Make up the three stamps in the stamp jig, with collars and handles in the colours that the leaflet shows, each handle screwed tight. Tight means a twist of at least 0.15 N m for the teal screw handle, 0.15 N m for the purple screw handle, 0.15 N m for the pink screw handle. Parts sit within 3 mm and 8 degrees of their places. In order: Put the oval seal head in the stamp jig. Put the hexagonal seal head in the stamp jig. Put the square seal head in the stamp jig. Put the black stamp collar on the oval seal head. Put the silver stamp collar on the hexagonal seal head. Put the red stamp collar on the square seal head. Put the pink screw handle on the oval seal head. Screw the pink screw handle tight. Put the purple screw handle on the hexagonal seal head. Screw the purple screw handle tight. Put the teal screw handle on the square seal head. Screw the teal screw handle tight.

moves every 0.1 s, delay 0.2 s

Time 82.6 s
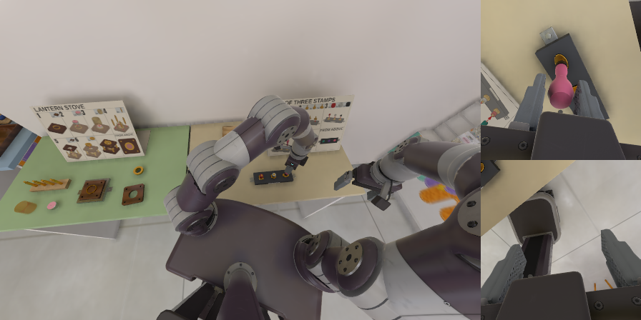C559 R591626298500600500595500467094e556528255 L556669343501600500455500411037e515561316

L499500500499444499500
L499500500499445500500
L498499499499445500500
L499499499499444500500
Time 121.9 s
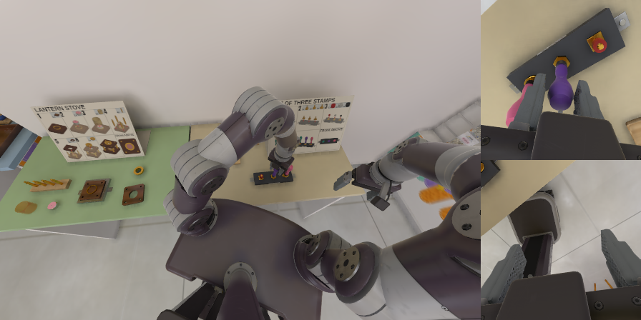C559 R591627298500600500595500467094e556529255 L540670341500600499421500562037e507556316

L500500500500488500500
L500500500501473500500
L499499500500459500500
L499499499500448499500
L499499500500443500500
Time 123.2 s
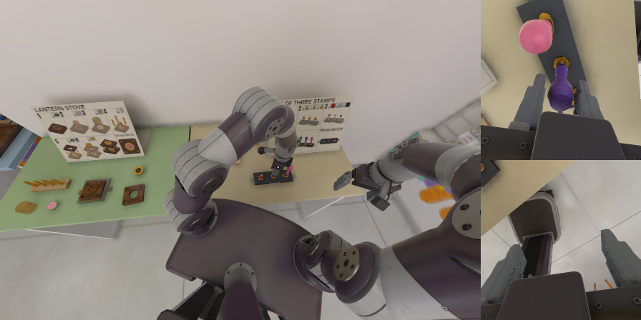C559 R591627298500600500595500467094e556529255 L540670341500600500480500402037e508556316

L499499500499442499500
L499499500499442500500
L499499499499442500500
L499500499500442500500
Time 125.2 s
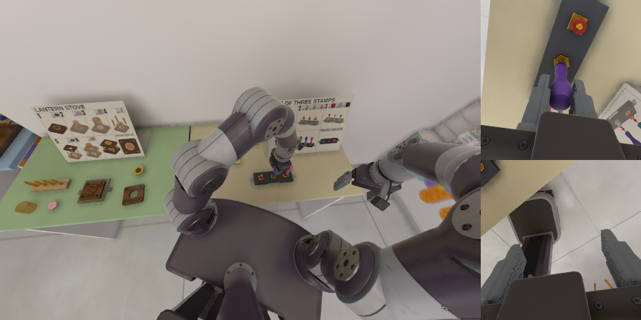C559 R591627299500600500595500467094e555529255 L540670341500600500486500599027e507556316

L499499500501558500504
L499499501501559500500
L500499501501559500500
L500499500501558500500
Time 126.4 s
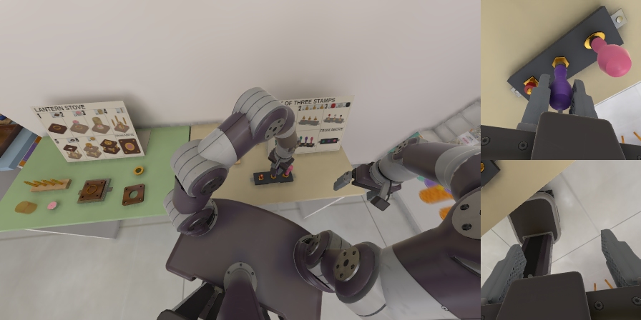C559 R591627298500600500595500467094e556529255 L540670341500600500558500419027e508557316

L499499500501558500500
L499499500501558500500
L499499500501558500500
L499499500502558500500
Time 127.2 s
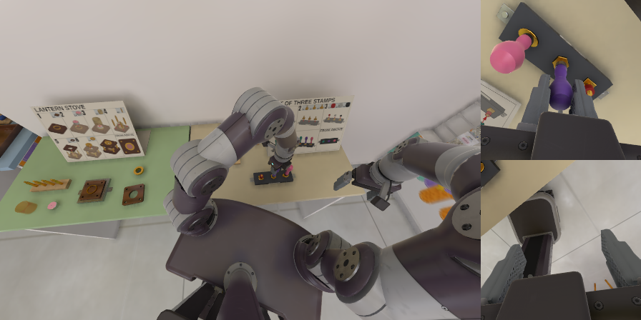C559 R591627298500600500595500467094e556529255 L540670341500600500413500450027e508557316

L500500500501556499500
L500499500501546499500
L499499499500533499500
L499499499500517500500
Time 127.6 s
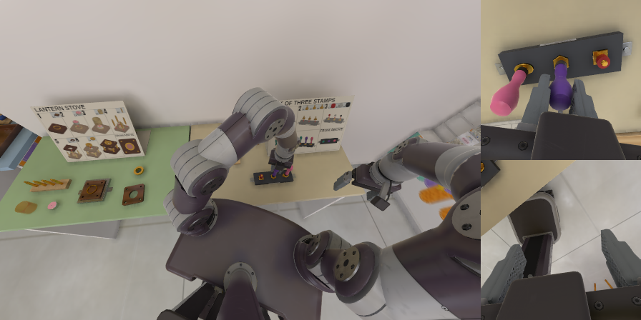C559 R591627298500600500595500467094e556529255 L540670341500600500410500543027e508557316

L499499499500505500500
hold
hold
L499499499500488500514
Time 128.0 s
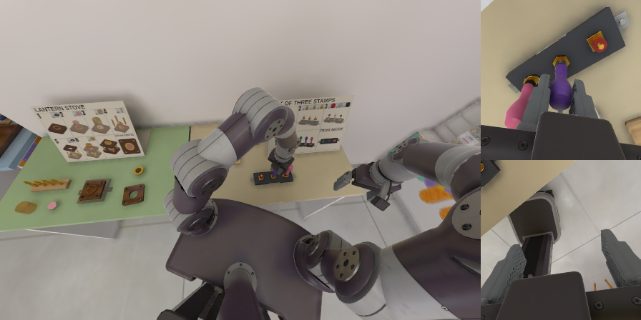C559 R591627298500600500595500467094e556529255 L540670341500600500421500562027e507557316

L499499499500473500510
L499499499499459499500
L499500500499448499500
L499500500499443500500
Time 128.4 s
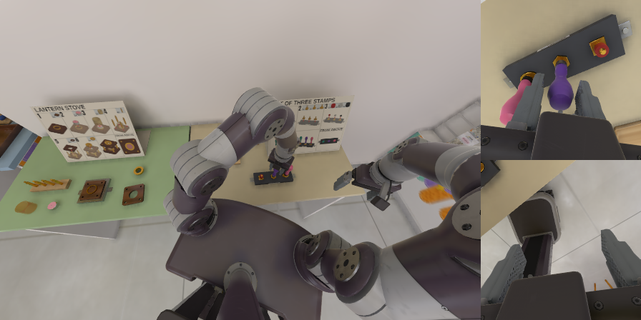C559 R591627298500600500595500467094e556529255 L540670341500600500407500538037e507557316

L499499499500442500500
L499499499500442500500
L499499499499442500500
L499499500499442500500
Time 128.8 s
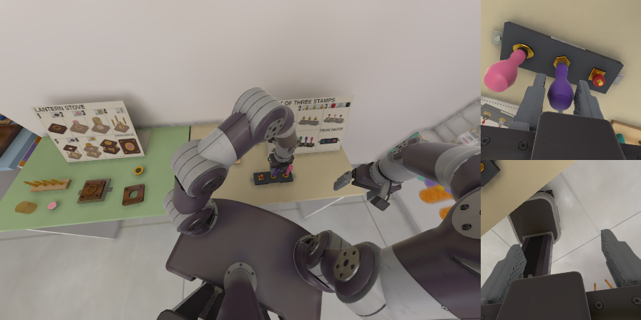C559 R591627298500600500595500467094e556529255 L540670341500600500411500454037e507557315

L499499500500442500500
L499499499500442499500
L499500499499442499500
L499500499499442500500
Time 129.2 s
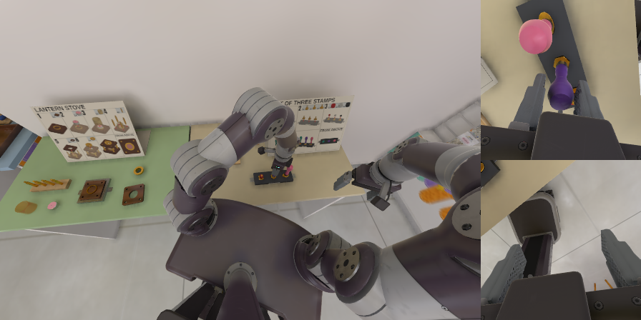C559 R591627298500600500595500467094e556529255 L540670341500600500480500402037e507556315

L499499500499442500500
L499499500500442499500
L499499499500442499500
L499499499499442500500
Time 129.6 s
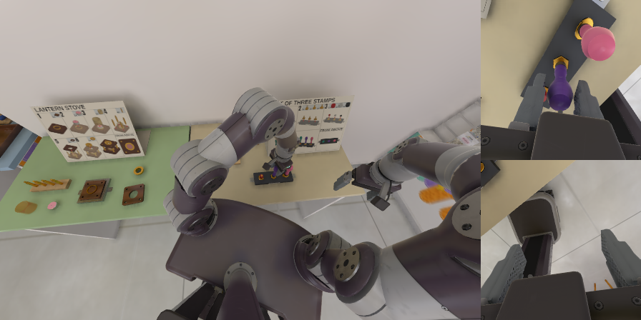C559 R591627298500600500595500467094e556529255 L540670341500600500564500423037e507557316

L499499499499442500500
L499499499499442499500
L499499500500442499500
L499499500500442500500
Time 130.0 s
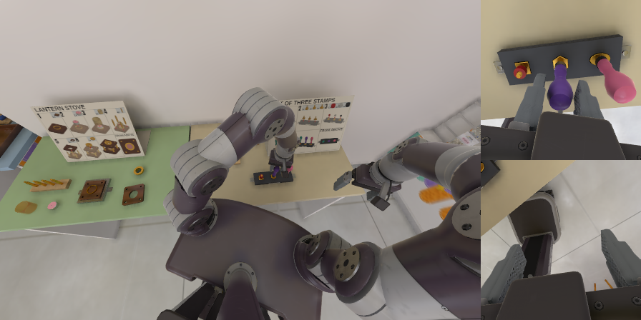C559 R591627298500600500595500467094e556529255 L540670341500600500600500502037e507557316

L499500499499442500500
L499500499499442499500
L499499500500442499500
L499499500500442500500
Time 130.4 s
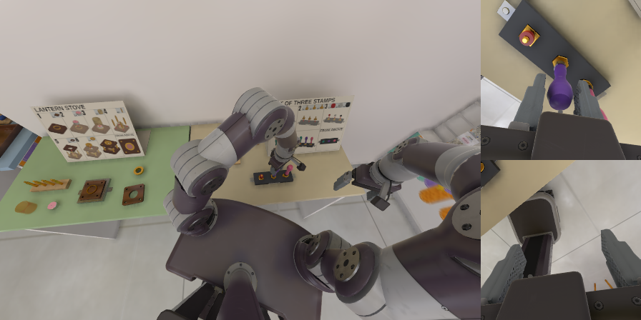C559 R591627298500600500595500467094e556529255 L540670341500600500562500579037e508557316

L499499499500444500500
L499499499500454500500
L499499499500469500484
L499499499500495500500
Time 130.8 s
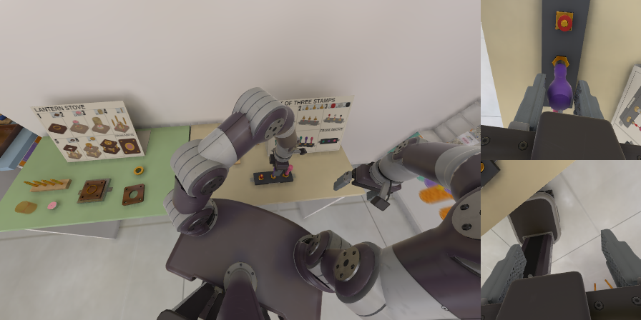C559 R591627298500600500595500467094e556529255 L540670341500600500490500599037e508557316

L499499499500520500500
L499499500500540500500
L499499500501553500500
L499499500501558500493
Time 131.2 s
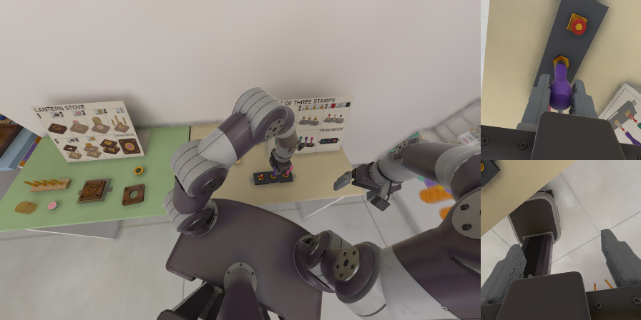C559 R591627298500600500595500467094e556529255 L540670341500600500478500597027e508557316

L500500500500559500504
L500500500500558500500
L499500500501558499500
L499500500501558499500
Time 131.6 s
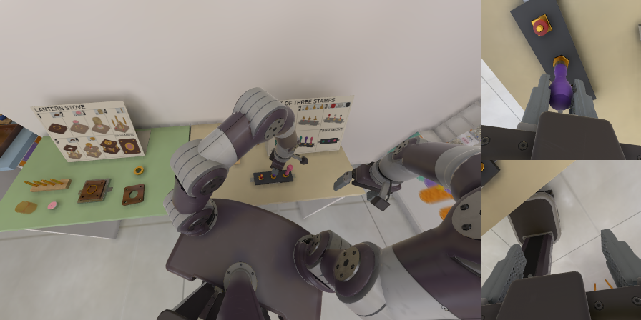C559 R591627298500600500595500467094e556529255 L540670341500600500567501574027e508557316

L500499500501558500500
L500499500501558500500
L499500500501558500500
L499500499501558500500
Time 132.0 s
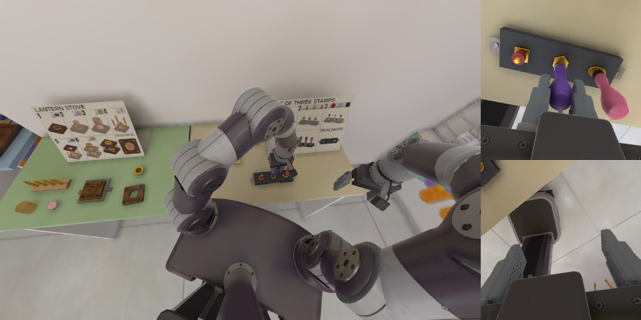C559 R591627298500600500595500467094e556529255 L540670341500600500600500494027e508557316

L499500499501558500500
L499500499501558501500
L499500500501558501500
L499500500501558501500
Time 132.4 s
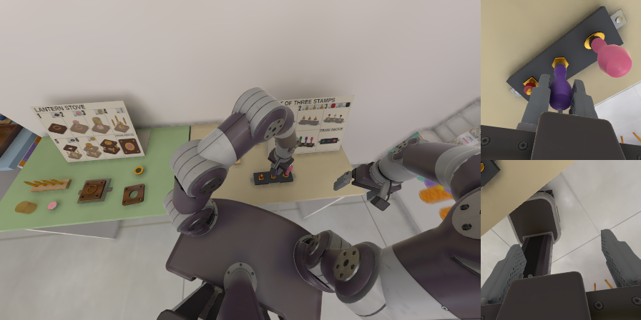C559 R591627298500600500595500467094e556529255 L540670341501600500558500419027e508557316

L499500500501558500500
L499500500501558500500
Re500501500 L499500500502558500500e503498501
L499500501502558500500
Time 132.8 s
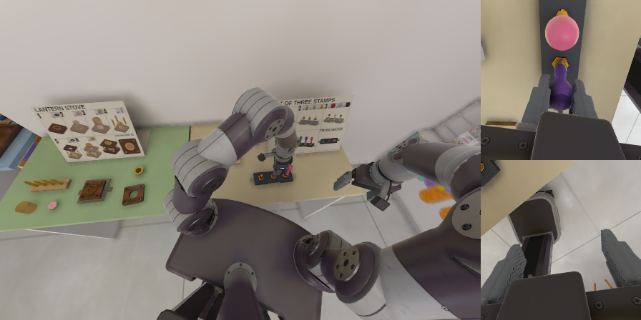C559 R591627298500600500595500467094e556529255 L540670341500600499474499403027e508557316

L499500501501558500500
L500500500501558500500
L500500500501558499500
L500500500501559499500
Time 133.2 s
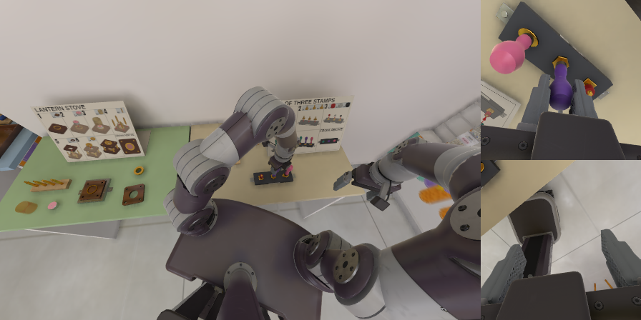C559 R591627299500600500595500467094e556529255 L540671341499600499414499450027e508557317

L500500500501556499500
L499499499500545499500
L499499499500533500500
L499499499500518500500
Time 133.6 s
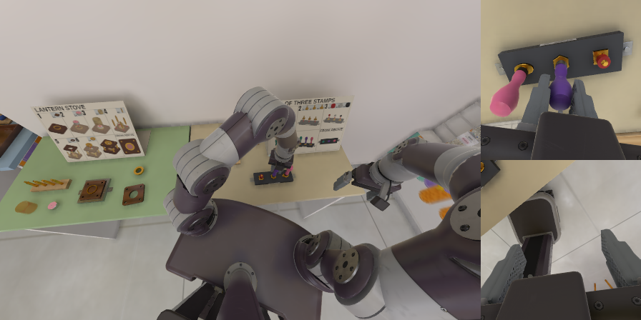C559 R591627298500600500595500467094e556529255 L540671341500600500409500543027e508557316

hold
hold
hold
L499499499500488500515
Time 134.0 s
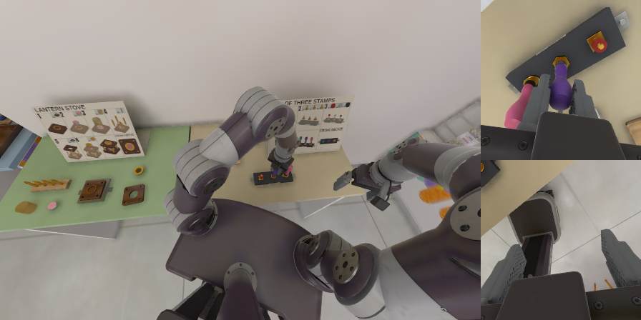C559 R591627298500600500595500467094e555529255 L540671341500600500422500562027e508557316

L499499499500473500510
L499499500500459499500
L499500500500448499500
L499500499499443500500
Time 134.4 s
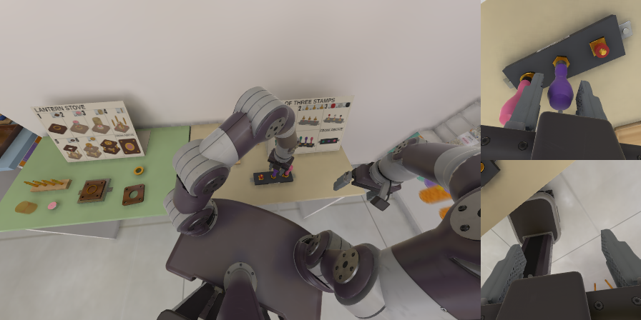C559 R591627298500600500595500467094e555529255 L540671341500600500411500545037e508556316

L499499499499442500500
L500499500500442500500
L499499499500442500500
L499499499499442499500
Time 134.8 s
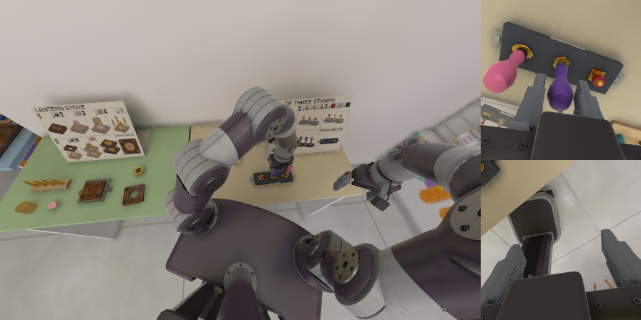C559 R591627298500600500595500467094e555529255 L540671341500600500411500454037e508557316

L499499499499442499500
L499499500499442500500
L499499500499442500500
L499500500500442500500
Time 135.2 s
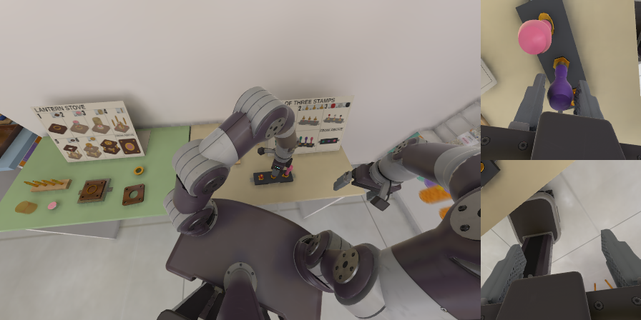C559 R591627298500600500595500467094e555529255 L540671341500600500470500405037e508556316

L499500499500442500500
L499499499499442499500
L499499499499442499500
L499499499499442500500
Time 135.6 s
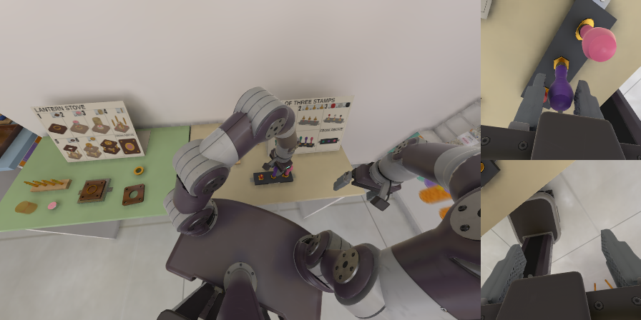C559 R591627298500600500595500467094e555529255 L540671341500600500555500416037e508557316

L499499500500442500500
L499499500500442500500
L499499499499442499500
L499499499500442499500
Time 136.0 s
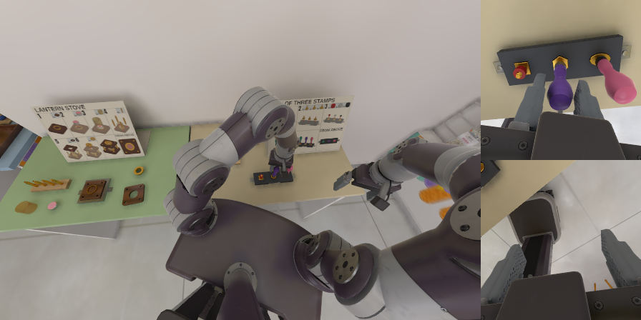C559 R591627298500600500595500467094e555529255 L540671341500600500600500490037e508557316

L499500499500442500500
L499500499499442499500
L499499500500442499500
L499499500500442500500
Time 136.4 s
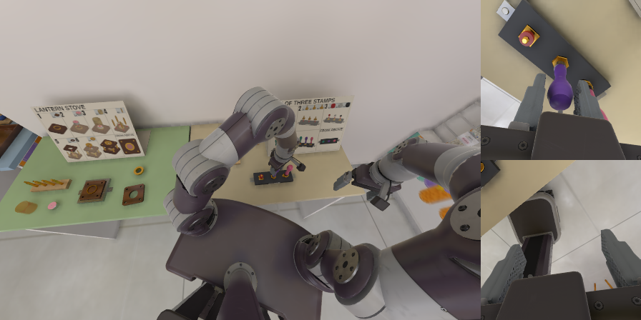C559 R591627298500600500595500467094e556529255 L540671341500600500562500579037e508557316

L500499499499444500500
L499499499500454499500
L499499500500469500484
L499499500500495500500
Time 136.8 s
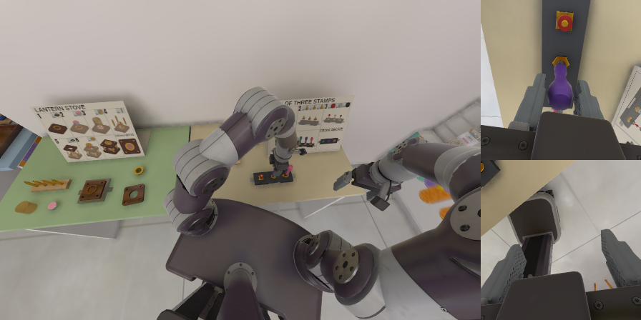C559 R591627298500600500595500467094e555529255 L540671341500600500490500599037e508557316

L499499499500520500500
L499499499501539500500
L499499499501552500500
L499499500500556500493
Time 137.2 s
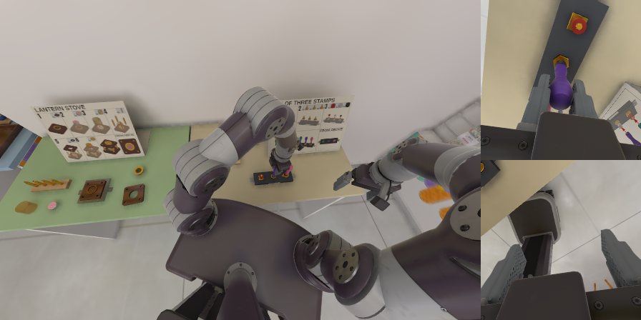C559 R591627298500600500595500467094e555529255 L540671341500600500478500597027e508557316

L499500500500557500504
L499500500501557500500
L499499500501557500500
L499499500501557500500
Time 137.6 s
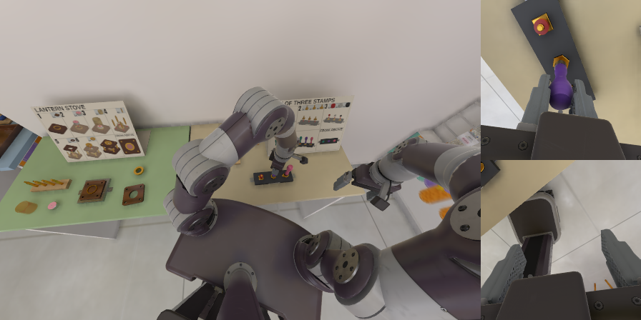C559 R591627298500600500595500467094e556529255 L540671341500600499565500576027e508557316

L499500500501557500500
L500500500501557500500
L500500500501557500500
L499500500501557500500
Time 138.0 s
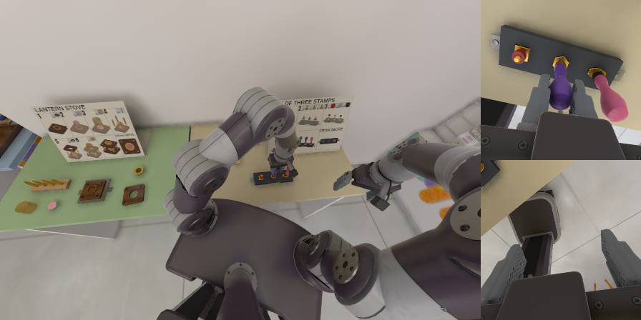C559 R591627298500600500595500467094e556529255 L540671341500600500600500498027e508557316

L499500499500557500500
L499500500500557500500
L499500500501557500500
L499500500501557500500
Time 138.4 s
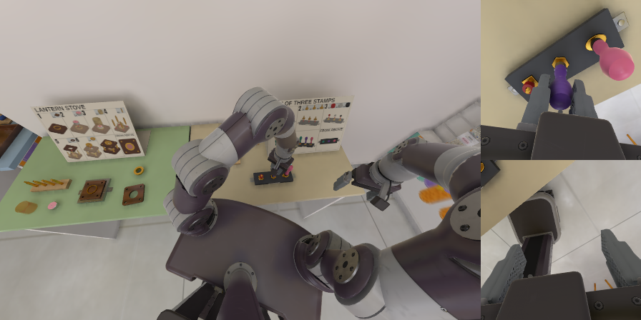C559 R591627298500600500595500467094e556529255 L540671341500600500563500422027e508557316

L499500500502557501500
L499500500502557500500
L499500500501557500500
L499500500501557500500
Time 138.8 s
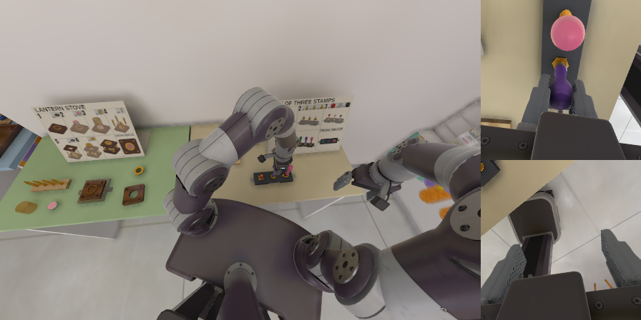C559 R591627299500600500595500467094e556529255 L540671341500600499491499400027e508557316

L499500500502557500500
L500500500502557500500
L500500500501557500500
L500500500500557499500
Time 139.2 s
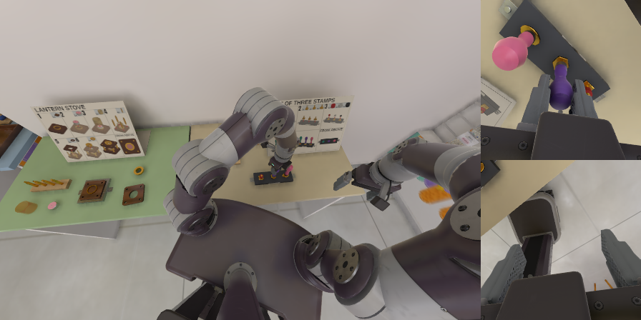C559 R591627298500600500595500467094e556529255 L540671341500600500418500443027e508557316

L500500500500555499500
L499500499501547499500
L499499499501536500500
L499499499500524500500
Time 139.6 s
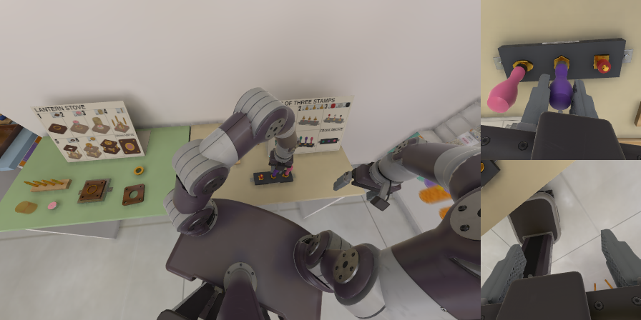C559 R591627298500600500595500467094e556529255 L540671341500600500405500532028e508557316

L499499500500515500500
L499499500500508500500
hold
hold
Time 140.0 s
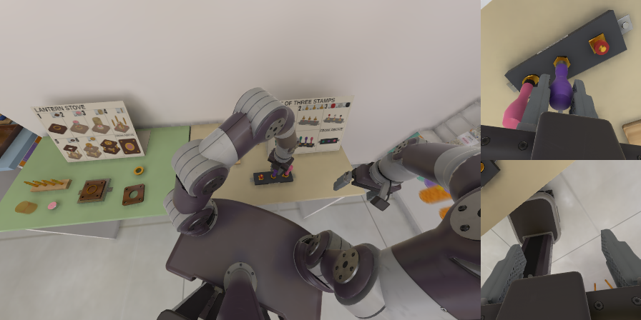C559 R591627298500600500595500467094e555529255 L540671341500600500421500561028e508557316

L499499499500501500514
L499499499500501500513
hold
hold
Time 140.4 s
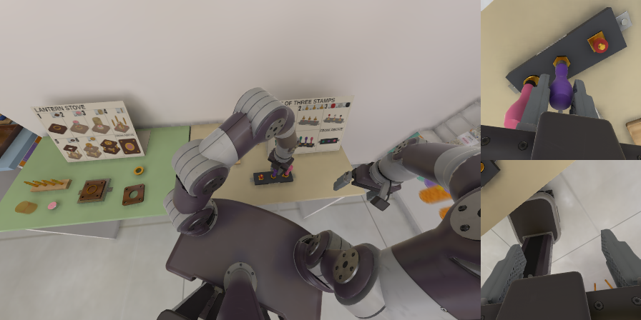C559 R591627298500600500595500467094e555529255 L540671341500600500421500562041e508557316

L498498500
L498491499
L499482499
L499470500500499500500
L496461501500495500500
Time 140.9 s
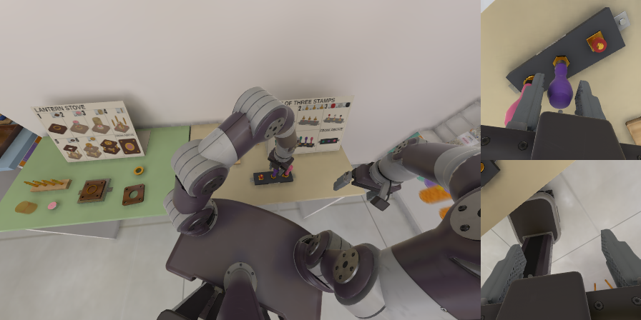C559 R591627298500600500595500467094e555529255 L540668341500600500422500562040e506555315

L486468506500479500500
L476480512500462500500
L471490514499453500500
L469496515499450500500
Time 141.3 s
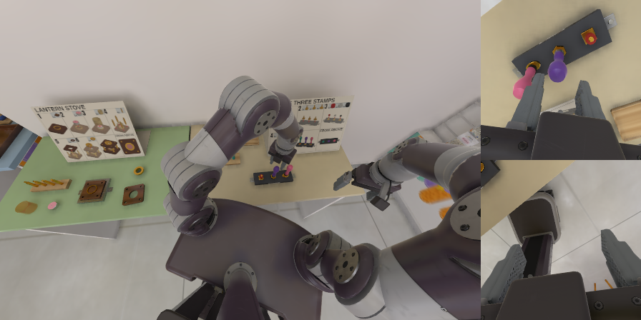C559 R591627299500600500595500467094e555529255 L536655344501600501410500543040e498546312

L469499516499449501500
L469499516500449501503
L469499516500449501500
L469500516500450500500
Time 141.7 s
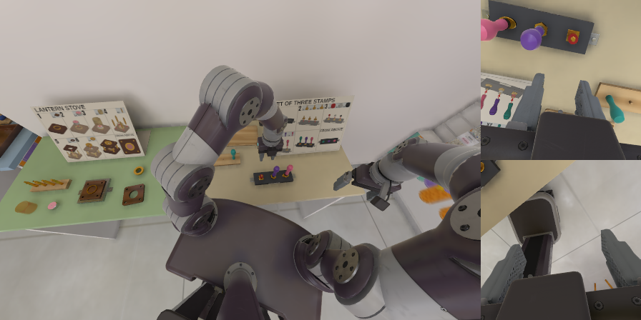C559 R591627298500600500595500467094e556529255 L523653350501600500405501469040e491544315

L468500515500450500500
L468500515500449501500
L469500515500449501500
L469500515500449500500
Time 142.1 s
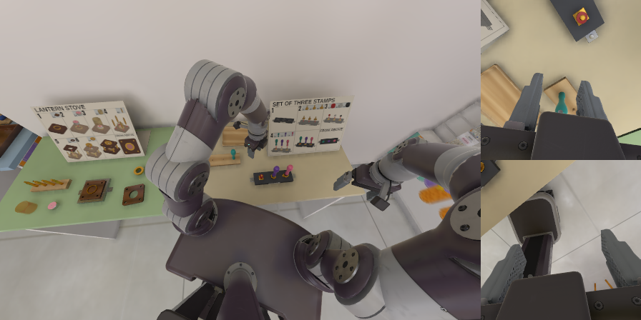C559 R591627298500600500595500467094e556529255 L510653357501600500453501412043e485544318

L469500516500449500500
L469501516499450500500
L470507515499452500500
L473514513500456501500
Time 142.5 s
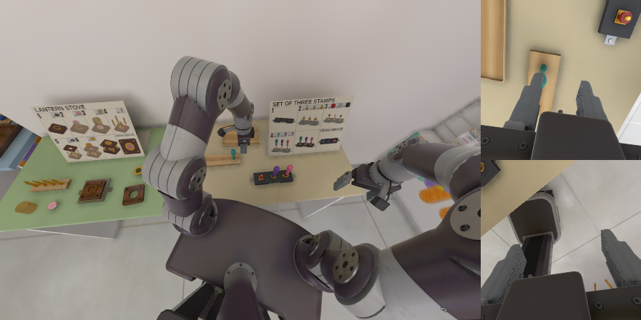C559 R591627298500600500595500467094e556529255 L497653364501600500528500404043e479544321

L483524508500472501500
L493530503
L498525500501498501500
L499516499
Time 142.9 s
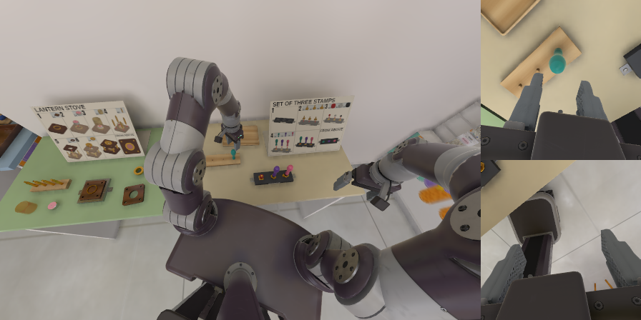C559 R591627298500600500595500467094e556529255 L488660368501600499571499429043e477548327

L500507499
hold
hold
L499505500
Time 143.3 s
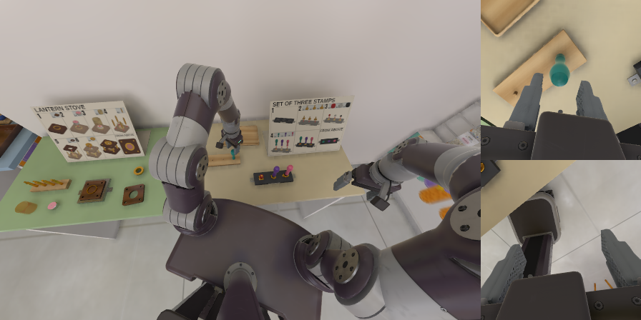C559 R591627298500600500595500467094e556529255 L488668368500600500572500430043e478552331

L499512501
L499518501
L499521500
L500516500
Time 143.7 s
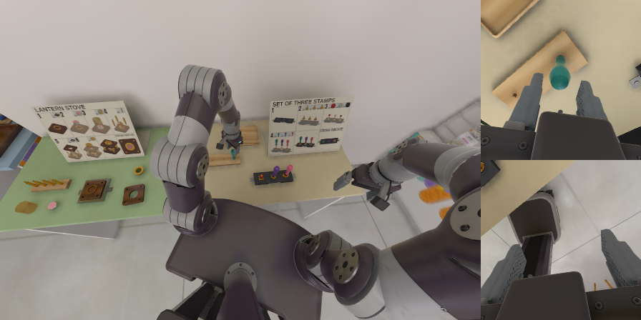C559 R591627298500600500595500467094e556529255 L488670369500600500572500430043e478554333

L500509499
L500504499
L499501499500500500478
L499500499
